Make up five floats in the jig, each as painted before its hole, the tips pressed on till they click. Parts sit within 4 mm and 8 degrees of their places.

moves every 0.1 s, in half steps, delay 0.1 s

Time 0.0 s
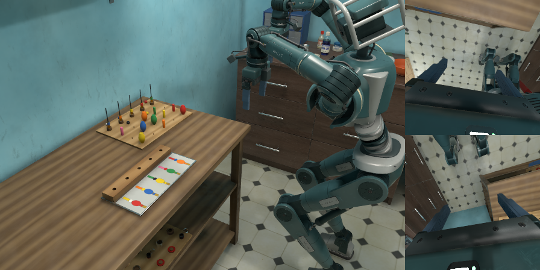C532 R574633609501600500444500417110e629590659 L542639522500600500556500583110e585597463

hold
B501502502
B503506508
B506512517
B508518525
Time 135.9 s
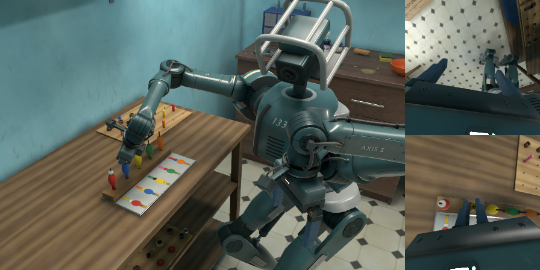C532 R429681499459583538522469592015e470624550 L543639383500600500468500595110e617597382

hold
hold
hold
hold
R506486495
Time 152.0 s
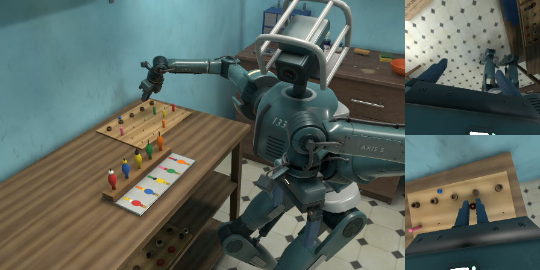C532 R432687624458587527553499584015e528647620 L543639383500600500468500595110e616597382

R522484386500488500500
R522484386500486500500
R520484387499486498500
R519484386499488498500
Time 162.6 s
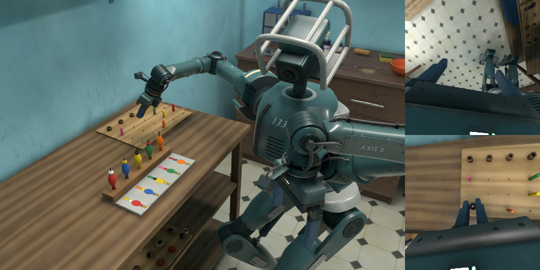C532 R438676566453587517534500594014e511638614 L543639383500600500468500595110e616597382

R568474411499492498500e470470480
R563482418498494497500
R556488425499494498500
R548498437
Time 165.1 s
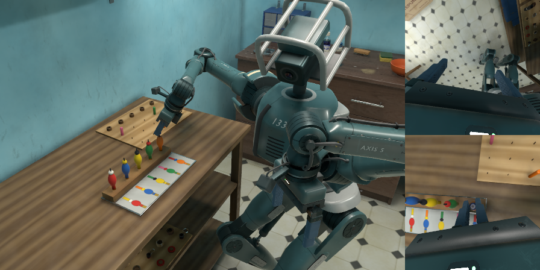C532 R455681541452587513526500597014e499633606 L543639383500600500468500595110e616598382

hold
hold
R500500500500500500514
hold
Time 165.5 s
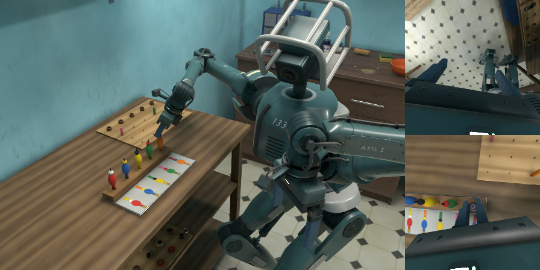C532 R455682541452587513526500597014e499633606 L543639383500600500468500595110e616598382

hold
hold
hold
hold
R508486497
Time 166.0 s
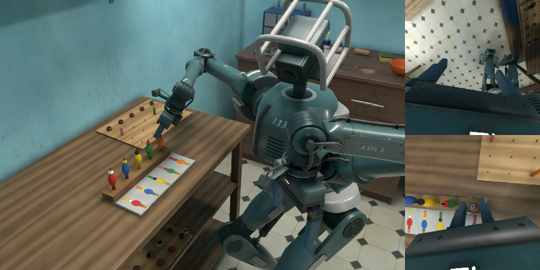C532 R455682541452587513526500597028e499633606 L543639383500600500468500595110e616598382

R515474496
R518468501
R518470511500502500497
R516476525500504500500
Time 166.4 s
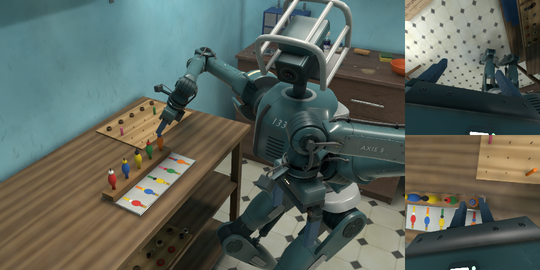C532 R458676541452587513526500597028e500632607 L543639383500600500468500595110e616598382

R513486540502506499500
R508498557502508499500
R503508570500508500500
R498520587500512500500
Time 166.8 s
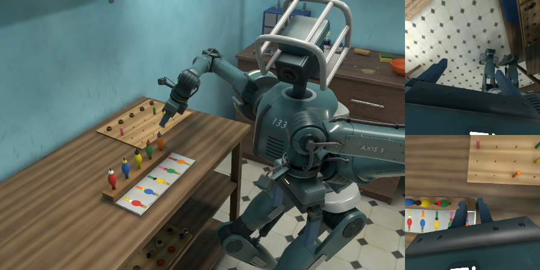C532 R460675553453587516531500595025e511637614 L543639383500600500468500595110e616598382

R494528599500514500500
R492532606500516500500
R493532610501518502500e583548518
R493532610503520500500e574544512
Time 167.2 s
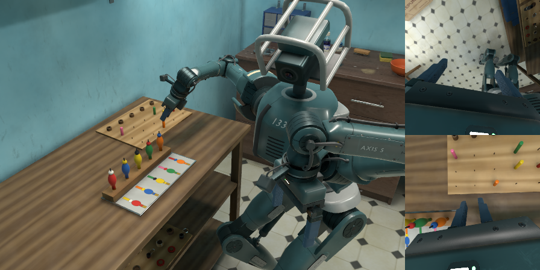C532 R459680572455587520541500591025e525645620 L543639383500600500468500595110e616598382

R493532610500518500500
R493534610500516500500
R493534608500516500500
R493532600500514500500e544518499
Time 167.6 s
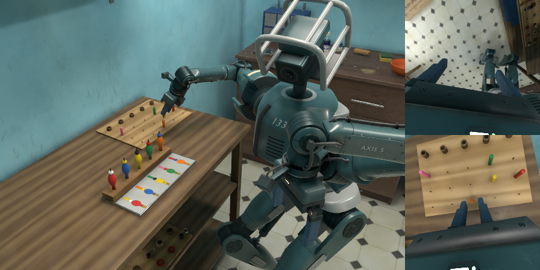C532 R457687596458587526552500585025e541653621 L543639383500600500468500595110e616598382

R494526589500510500500e529520496
R496518565503506500500e518512497
R498512537503504500500e510502500
R499506516
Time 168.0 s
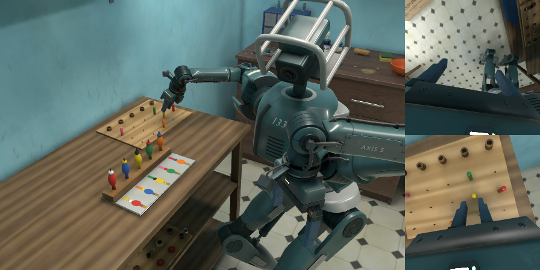C532 R456693612460587529558499582025e548656621 L543639383500600500468500595110e617597382

hold
hold
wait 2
R494510502
R488522507
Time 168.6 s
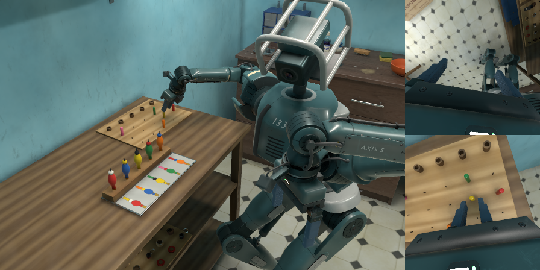C532 R456693614460587530558499581025e548656621 L543639383500600500468500595110e616598382

R483534510
R481536512
R486528508
R494516505
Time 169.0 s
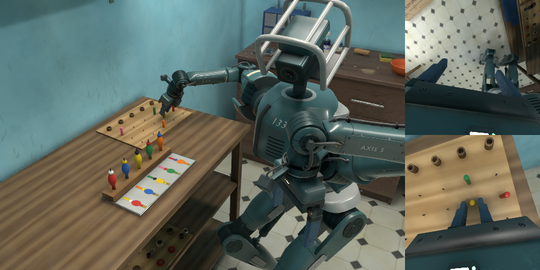C532 R453699615460587530558499581025e546655621 L543639383500600500468500595110e616598382

R497506502
hold
hold
R500500500500500500474
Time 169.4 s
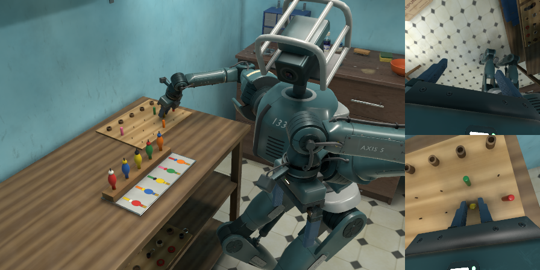C532 R452702616460587530558499581025e546654621 L543639383500600500468500595110e616598382

hold
hold
hold
hold
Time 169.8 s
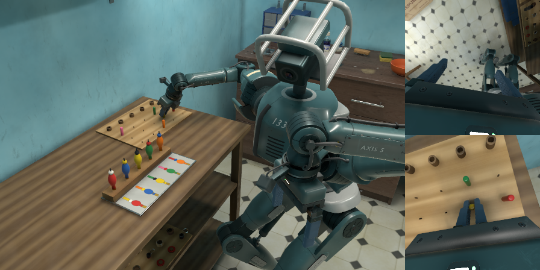C532 R452702616460587530558499581011e546654621 L543639383500600500468500595110e616598382

hold
R500484500
R500470497
R497466482500498500500
R492468463e483500500
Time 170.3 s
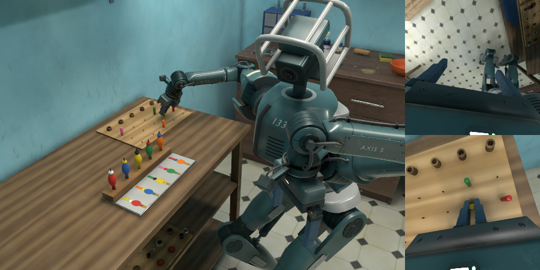C532 R452698616460587530558499581011e545654621 L543639383500600500468500595110e616598382

R485468434500496500500e462496499
R480468407500494500500
R479470396500494500500
R478472391499492498500
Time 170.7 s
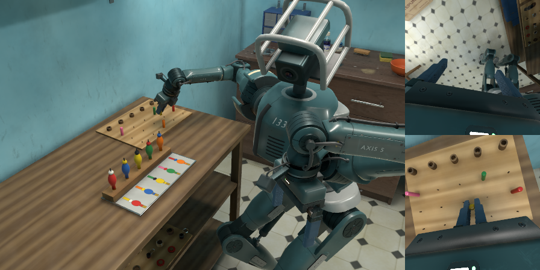C532 R449691603459587529556499583011e538652621 L543639383500600500468500595110e616597382

R476474391497490500500
R474474389498490501500
R477474390500490500500
R477474390500490500500
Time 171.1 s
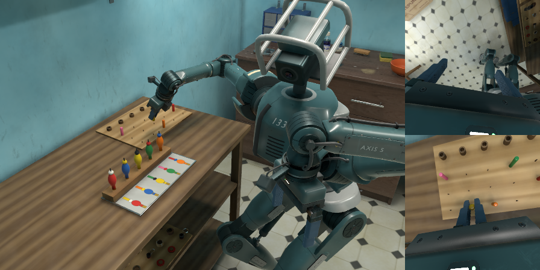C532 R444685579457587526550499586011e520643618 L543639383500600500468500595110e616597382

R477474390500490500500
R478474391500488500500e419448446
R477474390498488501500
R476472391498488501500
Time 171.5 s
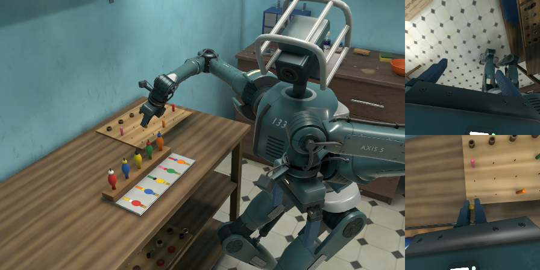C532 R439680555456587523543499590011e501633608 L543639383500600500468500595110e617597382

R477474390499488498500
R477474390500488500500
R477474390498490501500e445464416
R477474392498490501500e452466413
